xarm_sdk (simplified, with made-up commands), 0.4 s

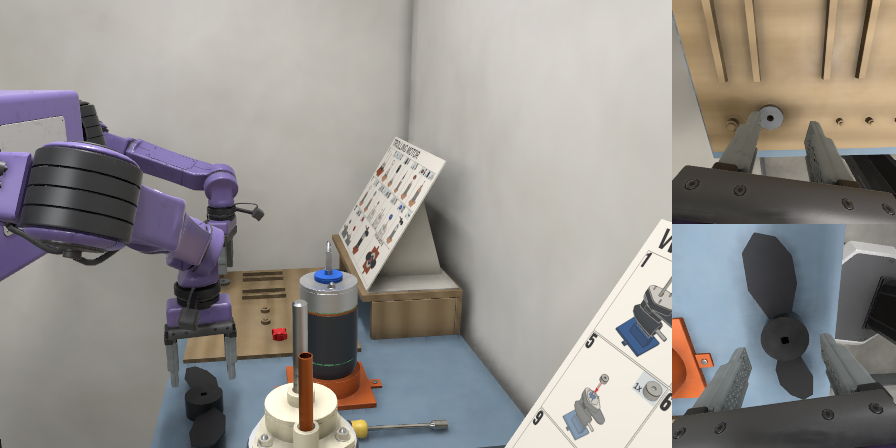R 363 -15 70, 0 0 -100, -95 -30 0, 76. L 280 512 63, 0 0 -100, -4 -100 0, 49. Base. Camera 598 -827 535, -3 97 -26, 100 3 0
right.set_servo_cartesian([363.1, -14.9, 70.1, -179.8, 0.2, -72.6])
right.set_gripper_position(687)
left.set_servo_cartesian([280.2, 512.3, 63.1, 179.8, 0.0, -2.2])
left.set_gripper_position(439)
base.move(0.0, 0.0, 0.0)

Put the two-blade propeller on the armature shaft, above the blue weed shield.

right.set_servo_cartesian([363.4, -15.1, 70.0, -179.8, 0.2, -72.6])
right.set_gripper_position(682)
left.set_servo_cartesian([269.1, 529.5, 54.4, 180.1, 0.1, -0.1])
base.move(0.0, -0.1, 0.0)
